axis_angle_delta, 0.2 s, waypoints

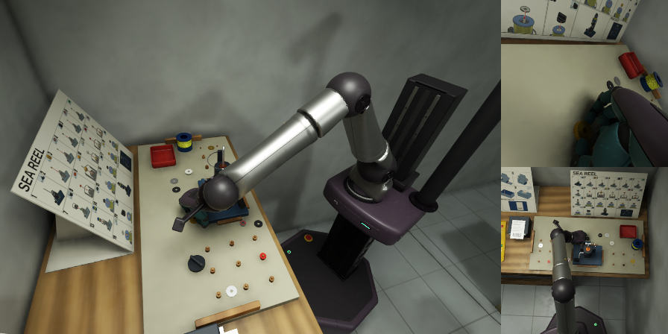R 596 -207 875, -14 -3 -99, 19 -98 0, 11, tips 17 28 106, 18 64 107, 6 43 71, -10 40 64, -21 39 57. Base. Camera 809 232 1484, -52 -57 -64, -79 61 9

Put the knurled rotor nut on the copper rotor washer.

position: 0.0 0.0 0.0; gripper: 0.9; thumb: 0.1 0.2 0.0; index: 0.0 -0.2 0.0; middle: 0.0 0.0 -0.2; ring: 0.0 0.0 -0.2; little: 0.0 0.0 -0.3
